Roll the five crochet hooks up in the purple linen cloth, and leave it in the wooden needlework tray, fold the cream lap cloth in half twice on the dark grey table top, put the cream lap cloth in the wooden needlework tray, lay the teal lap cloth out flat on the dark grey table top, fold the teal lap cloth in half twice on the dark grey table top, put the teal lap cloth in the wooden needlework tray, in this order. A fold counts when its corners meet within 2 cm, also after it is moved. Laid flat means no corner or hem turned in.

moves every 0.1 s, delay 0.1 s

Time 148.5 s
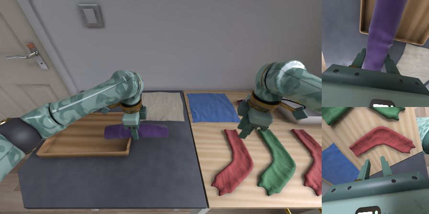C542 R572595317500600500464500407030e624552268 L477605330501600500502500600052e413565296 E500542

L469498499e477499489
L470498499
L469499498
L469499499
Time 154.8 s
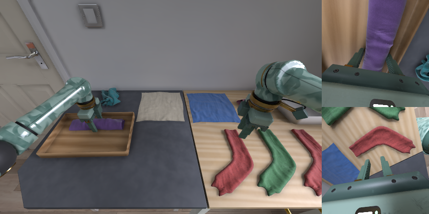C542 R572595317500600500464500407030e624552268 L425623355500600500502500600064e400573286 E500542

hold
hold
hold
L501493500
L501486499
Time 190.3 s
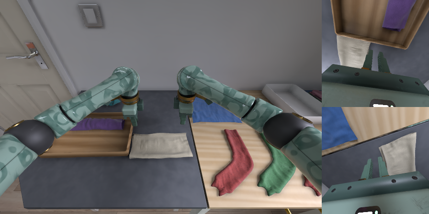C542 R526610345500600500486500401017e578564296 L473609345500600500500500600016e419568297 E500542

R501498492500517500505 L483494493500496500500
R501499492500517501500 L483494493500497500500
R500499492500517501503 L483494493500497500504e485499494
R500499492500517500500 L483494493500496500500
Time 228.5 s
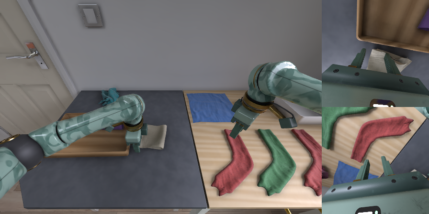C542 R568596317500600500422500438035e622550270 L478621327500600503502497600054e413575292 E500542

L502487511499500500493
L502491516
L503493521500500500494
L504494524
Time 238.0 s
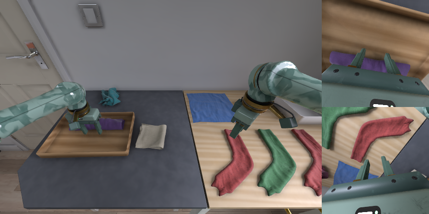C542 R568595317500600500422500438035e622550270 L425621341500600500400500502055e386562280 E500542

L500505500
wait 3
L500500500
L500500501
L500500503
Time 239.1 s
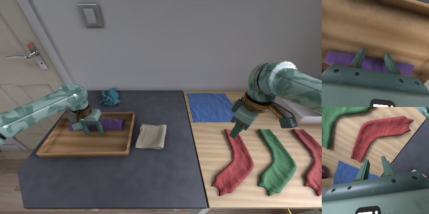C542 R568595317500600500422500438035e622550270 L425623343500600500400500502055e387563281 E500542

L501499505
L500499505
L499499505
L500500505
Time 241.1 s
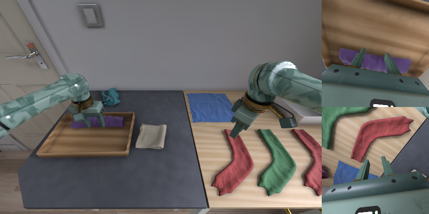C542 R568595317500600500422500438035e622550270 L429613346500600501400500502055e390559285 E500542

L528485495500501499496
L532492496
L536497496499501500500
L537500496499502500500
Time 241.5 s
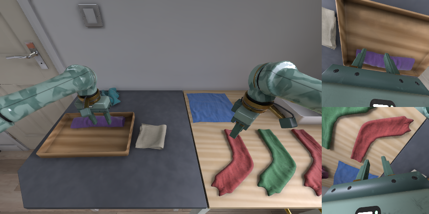C542 R568595317500600500422500438035e622550270 L441607344500600501400500503051e393556288 E500542

L538500496500502500495
L537500496
L537500496500502500500
L537501496
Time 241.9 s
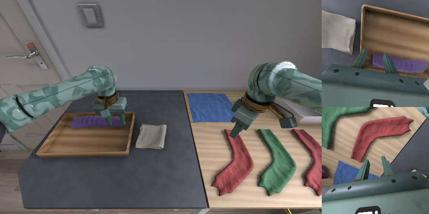C542 R568595317500600500422500438035e622550270 L457607342500600500400500505046e402556294 E500542

L537500496500502499495
L537500496e526504510
L537500496500502500500
L537500496500502500500
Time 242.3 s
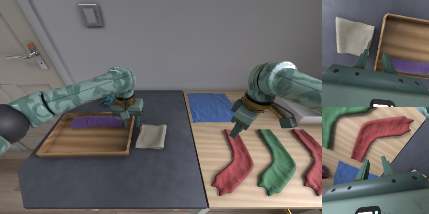C542 R568595317500600500422500438035e622550271 L475607340500600500400500508041e416556300 E500542

L537500496501502500496
L536500497
L535502497500502499500
L530506497
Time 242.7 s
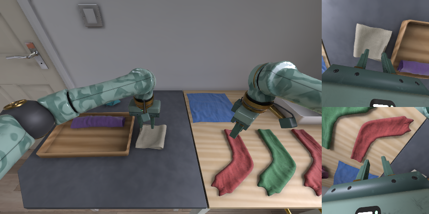C542 R568596317500600500422500438035e622550271 L489607338500600500401500510037e426556302 E500542

L524510497500501500500
L518513498501501500500
L514514498
L510513498500501500500
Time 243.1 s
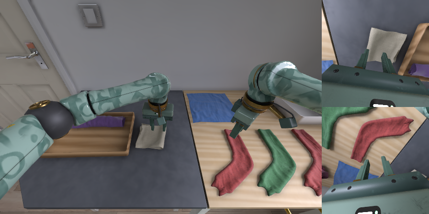C542 R568596317500600500422500438035e622550270 L500612337500600500401500512037e436558303 E500542

L507510498500501500500
L504506499
hold
hold
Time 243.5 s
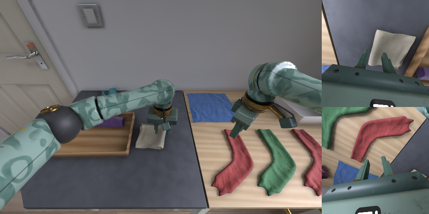C542 R568596317500600500422500438035e622550270 L504616336500600500401500514037e439561302 E500542

hold
L500502499
L501505499500501500497
L501507500
L501509500
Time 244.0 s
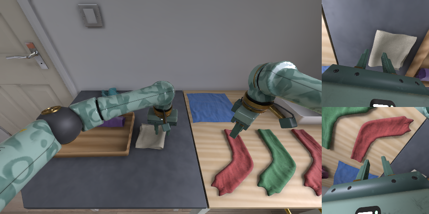C542 R568596317500600500422500438035e622550270 L504618336500600500401500514035e440562302 E500542

L501510499500501499500
L501510499
L500508500
L500506499500501500500
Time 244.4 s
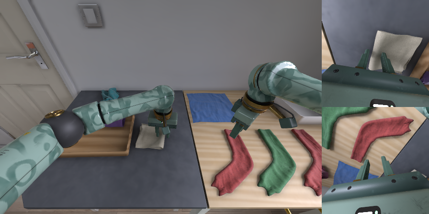C542 R568596317500600500422500438035e622550270 L504622336501600500401501515034e440564301 E500542

L500503499
hold
hold
hold
L500501500
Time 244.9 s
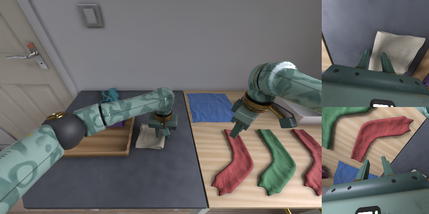C542 R568596317500600500422500438035e622550270 L504624336501600500401501516034e440565301 E500542

L500502500
L500502499
L500502499
hold
L500502499500500500495
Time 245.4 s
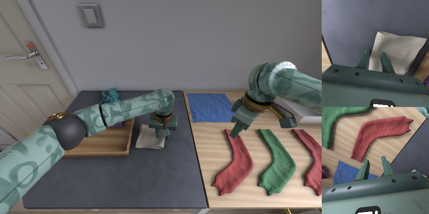C542 R568595317500600500422500438035e622550271 L504624336500600500401500516034e441566301 E500542

hold
hold
hold
L501502499500500500495
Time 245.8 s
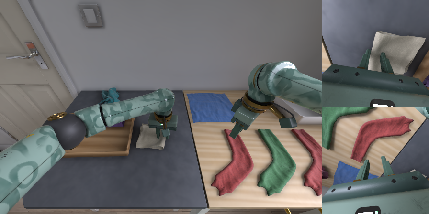C542 R568596317500600500422500438035e622550271 L504624336500600500401500516029e441566301 E500542

hold
hold
L500501500
L501501500500500499496
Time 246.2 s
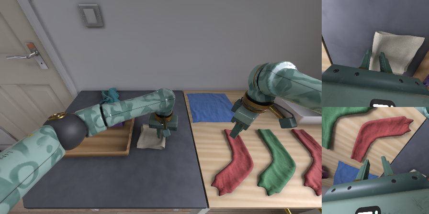C542 R568596317500600500422500438035e622550271 L505624336500600500401500516025e441566301 E500542

L501502499
hold
hold
L500502499499500500495
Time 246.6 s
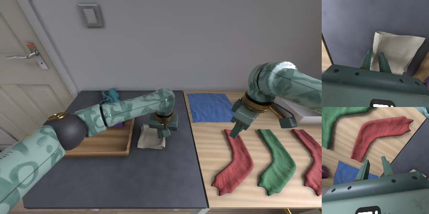C542 R568595317500600500422500438035e622550271 L505624337500600501401500516021e441566301 E500542

L501502499
L500502499500500500500
L500501499
L500502500500500500495
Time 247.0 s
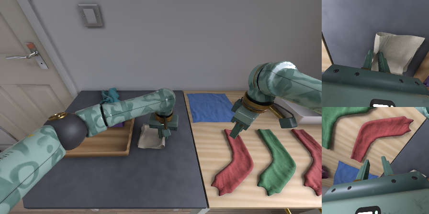C542 R568596317500600500422500438035e622550271 L505624336500600500401500516017e441566301 E500542

hold
L500502499
hold
L500502499500500500496
hold
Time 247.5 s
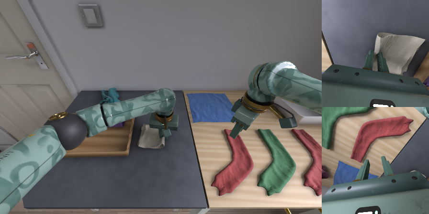C542 R568595317500600500422500438035e622550271 L505624337500600501401500516013e442565301 E500542

L501502499499500500495
L501502499499500500495
L502502499
L501502499
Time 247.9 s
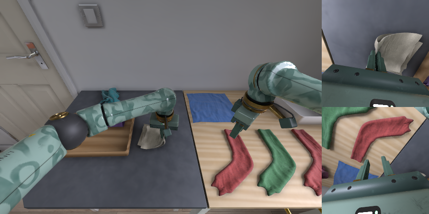C542 R568595317500600500422500438035e622550271 L506624337500600500401500516004e442565301 E500542

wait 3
L500502499
hold
hold
L499498499
L497493498500499500500
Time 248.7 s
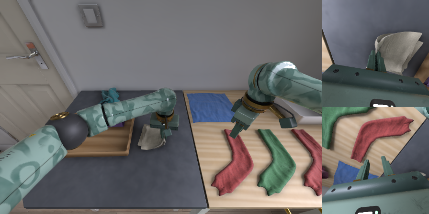C542 R568595317500600500422500438035e622550271 L506624337500600500401500516003e442565301 E500542

L496487498
L494483499500498500500
L493481499
L492481499500499500500
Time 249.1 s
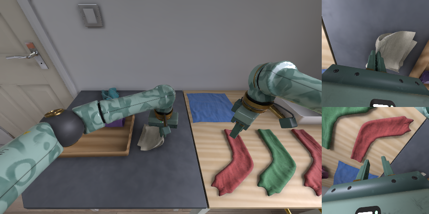C542 R568595317499600500422500438035e622550270 L504619336500600500401500514003e440563302 E500542

L491480499500498500500
L490479498
L490479499500498500500
L490481499500498500500
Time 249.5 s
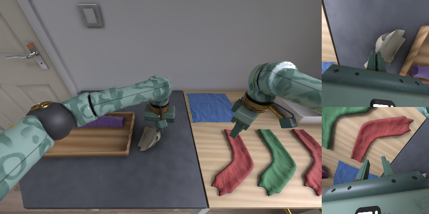C542 R568595317499600500422500438035e622550270 L500611336500600500401500512003e435557303 E500542

L489480499500498500500
L489480498499498500500
L489479499499498500500
L488479499500498500500
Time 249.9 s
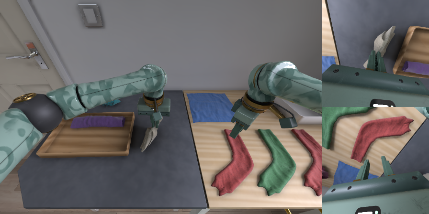C542 R568595317499600500422500438035e622550270 L496602336500600500400500509003e430552303 E500542

L487478498500498500500
L487478498500497500500
L486478498500497500500
L486480498499498500500
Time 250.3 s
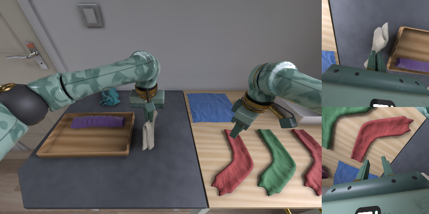C542 R568595317499600500422500438035e622550270 L490593335501600501400501506003e425545303 E500542

L483482499499498500500
L480486499e484494496
L475492498500499501500e480499494
L471496499
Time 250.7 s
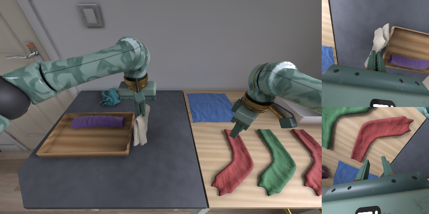C542 R568595317499600500422499438035e622550270 L482585335501600500400501503003e416540301 E500542

L469498499
L469499499
L469500499
L468500499
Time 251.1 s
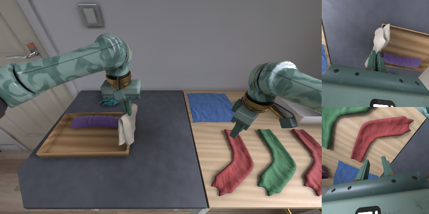C542 R568595317499600500422500438035e622550270 L470584335500600500400500502003e408540298 E500542

L468500499
L468500499
L468500499
L469500499
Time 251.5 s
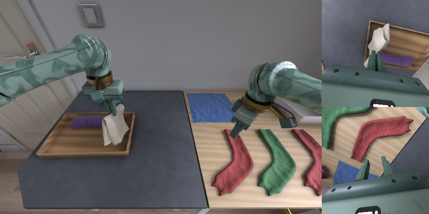C542 R568595317499600500422500438035e622550270 L456585335500600500400500502003e398541293 E500542

L469499499e482505486
L469499499
L469500499500500500500
L469500499
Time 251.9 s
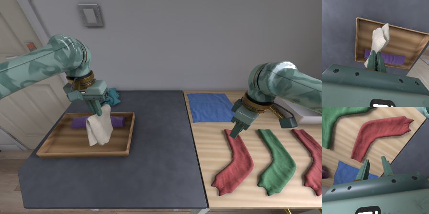C542 R568596317499600500422500438035e622550270 L442585335500600500400500502003e389543287 E500542

L469499499
L468499499
L468500499
L469500499
